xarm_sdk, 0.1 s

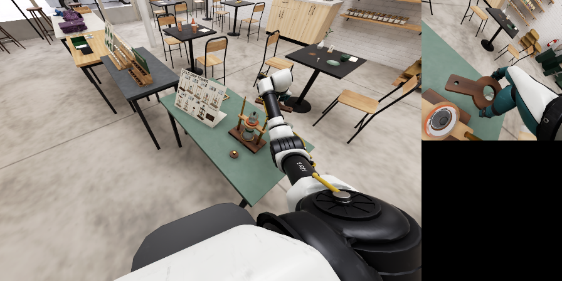R 548 -582 279, 1 -1 -100, 47 -88 1, 83, tips 15 -2 125, 24 96 125, 6 96 126, -10 43 56, -22 42 51. Base. Camera 65 -31 781, 57 -21 -79, -34 -94 0
arm.set_servo_cartesian([548.2, -581.7, 279.0, 179.2, -0.3, 27.9])
arm.set_gripper_position(734)
arm.move_thumb(14.8, -1.9, 125.1)
arm.move_index(23.8, 95.6, 125.3)
arm.move_middle(6.5, 96.5, 125.6)
arm.move_ring(-9.9, 42.6, 56.0)
arm.move_little(-22.0, 41.7, 50.9)
base.move(0.0, 0.0, 0.0)

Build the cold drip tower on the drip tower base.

arm.set_servo_cartesian([552.1, -540.1, 303.0, 179.3, -0.3, 19.4])
arm.set_gripper_position(603)
arm.move_thumb(16.7, 34.3, 124.1)
arm.move_index(22.1, 70.7, 125.3)
arm.move_middle(6.0, 83.0, 125.2)
arm.move_ring(-10.0, 41.9, 56.1)
arm.move_little(-21.3, 40.9, 51.8)
base.move(-0.2, -0.1, 0.0)
